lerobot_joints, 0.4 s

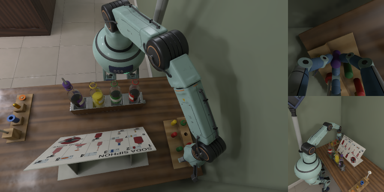R joints -24 58 58 -5 52 167, 597 282 61, 8 3 -100, -77 -64 -8, 15, tips 0 -16 146, 14 8 146, -13 7 146. Torso joints 263. Base. Camera 613 -6 811, -43 15 -89, 12 99 10
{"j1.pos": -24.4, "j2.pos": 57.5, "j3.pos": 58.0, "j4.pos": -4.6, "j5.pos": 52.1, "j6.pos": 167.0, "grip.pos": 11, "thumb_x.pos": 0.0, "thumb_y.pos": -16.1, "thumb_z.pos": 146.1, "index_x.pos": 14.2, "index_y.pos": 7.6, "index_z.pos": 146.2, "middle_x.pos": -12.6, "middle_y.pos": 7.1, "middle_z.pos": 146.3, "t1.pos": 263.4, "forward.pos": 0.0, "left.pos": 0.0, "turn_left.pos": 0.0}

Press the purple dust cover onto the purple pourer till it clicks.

{"j1.pos": -23.5, "j2.pos": 39.5, "j3.pos": 84.8, "j4.pos": -5.3, "j5.pos": 31.5, "j6.pos": 166.4, "grip.pos": 0, "thumb_x.pos": 0.0, "thumb_y.pos": -3.9, "thumb_z.pos": 140.5, "index_x.pos": -1.8, "index_y.pos": -0.4, "index_z.pos": 137.2, "middle_x.pos": 3.6, "middle_y.pos": -2.3, "middle_z.pos": 136.2, "t1.pos": 263.4, "forward.pos": -0.1, "left.pos": 0.0, "turn_left.pos": 0.0}
